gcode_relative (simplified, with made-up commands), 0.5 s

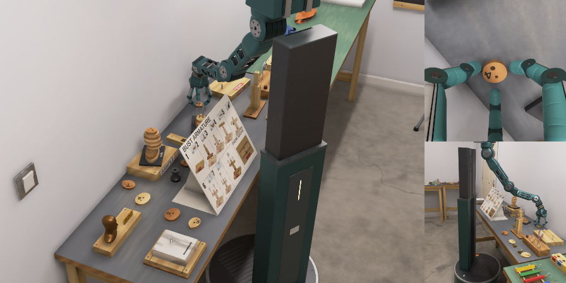R 602 -33 27, -1 0 -100, -92 39 1, 47, tips 0 -31 152, 28 16 152, -28 16 152. Base. Camera -1316 1144 1409, 68 -44 -58, -54 -84 0

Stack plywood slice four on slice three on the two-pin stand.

G91 G1 X0.1 Y0.2 Z-9.5 A0.0 B0.0 C0.0 S23.7
M100 (thumb) 0.0 8.5 -3.2
M100 (index) -10.8 -5.8 -4.5
M100 (middle) 11.0 -6.9 -4.5
